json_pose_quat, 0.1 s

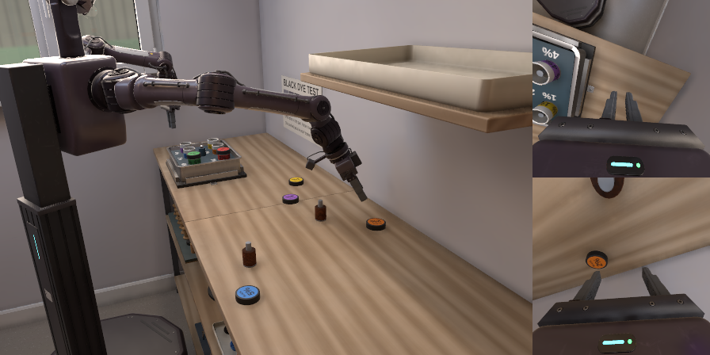R 505 -718 85, 30 -37 -88, 77 64 0, 75. L 585 300 147, 0 0 -100, 24 97 0, 15. Base. Camera -580 -1382 587, 68 65 -33, 68 -73 -6
{"right": {"position": [0.505, -0.718, 0.085], "rotation": [0.221, 0.410, 0.879, -0.105], "gripper": 0.075}, "left": {"position": [0.585, 0.300, 0.147], "rotation": [0.001, 0.122, 0.993, -0.001], "gripper": 0.015}, "base": [0.000, 0.000, 0.000]}

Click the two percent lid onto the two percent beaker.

{"right": {"position": [0.488, -0.764, 0.071], "rotation": [0.224, 0.451, 0.856, -0.119]}}
